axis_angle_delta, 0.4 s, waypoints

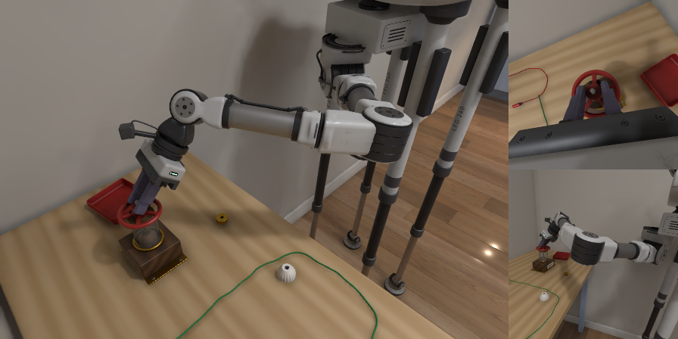R 854 124 1024, 64 6 -77, 9 -100 0, 27. Base. Camera 876 679 1502, -36 -69 -62, -88 47 -2

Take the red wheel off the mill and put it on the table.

position: 0.0 0.0 1.2; rotation: -0.02 -1.00 -0.02 0.1; gripper: 1.7
base: 0.0 0.0 0.0
